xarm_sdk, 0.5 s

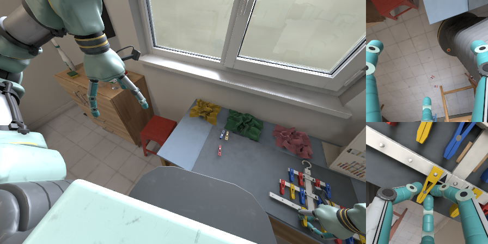R 257 -465 27, 1 7 -100, -24 -97 -8, 13, tips 0 -17 146, 10 9 144, -10 9 144. L 339 298 419, 0 0 -100, 0 -100 0, 142, tips 0 82 147, 71 -41 147, -71 -41 147. Base. Camera 98 21 675, 62 18 -76, 28 -96 0
right.set_servo_cartesian([256.8, -464.7, 26.7, -175.7, 0.2, -13.9])
right.set_gripper_position(78)
right.move_thumb(0.0, -17.0, 146.5)
right.move_index(9.9, 8.5, 143.8)
right.move_middle(-10.2, 8.8, 144.0)
left.set_servo_cartesian([339.4, 298.5, 419.2, 180.0, 0.1, 0.0])
left.set_gripper_position(850)
left.move_thumb(0.0, 82.0, 146.6)
left.move_index(71.1, -41.0, 146.5)
left.move_middle(-71.1, -41.0, 146.5)
base.move(0.0, 0.0, 0.0)

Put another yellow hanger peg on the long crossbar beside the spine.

right.set_servo_cartesian([254.4, -466.2, 43.9, -176.7, 0.0, -14.0])
right.set_gripper_position(147)
right.move_thumb(0.0, -24.8, 146.8)
right.move_index(17.1, 12.3, 144.5)
right.move_middle(-17.1, 12.6, 144.7)
left.set_servo_cartesian([339.7, 298.5, 419.1, 180.0, 0.1, 0.0])
